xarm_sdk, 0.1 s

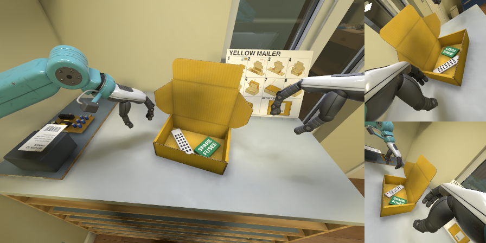R 467 -161 1096, -3 25 -97, 75 65 14, 48, tips 15 15 124, 21 78 125, 4 78 125. L 462 240 1007, 1 0 -100, -78 62 -1, 50, tips 15 -15 125, 21 -79 126, 4 -80 126. Base. Head 14 43. Camera 170 21 1314, 71 18 -68, 25 -97 0
right.set_servo_cartesian([467.2, -160.5, 1096.4, 171.7, -12.0, 132.7])
right.set_gripper_position(423)
right.move_thumb(14.9, 15.2, 124.1)
right.move_index(21.2, 78.1, 125.1)
right.move_middle(4.2, 77.7, 125.0)
left.set_servo_cartesian([462.0, 240.0, 1006.9, -179.6, 0.1, -128.5])
left.set_gripper_position(440)
left.move_thumb(15.3, -14.6, 124.7)
left.move_index(20.6, -79.2, 125.6)
left.move_middle(4.0, -79.6, 125.8)
base.move(0.0, 0.0, 0.0)
head.move(14.4, 42.9)

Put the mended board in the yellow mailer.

right.set_servo_cartesian([467.3, -160.6, 1096.3, 171.8, -11.9, 132.7])
right.move_thumb(14.7, 15.1, 124.0)
right.move_middle(4.2, 78.4, 124.7)
left.set_servo_cartesian([461.1, 295.5, 1005.9, -180.0, -0.3, -121.5])
left.set_gripper_position(486)
left.move_thumb(15.3, -12.0, 124.7)
left.move_index(20.6, -81.7, 125.6)
left.move_middle(4.0, -82.1, 125.8)
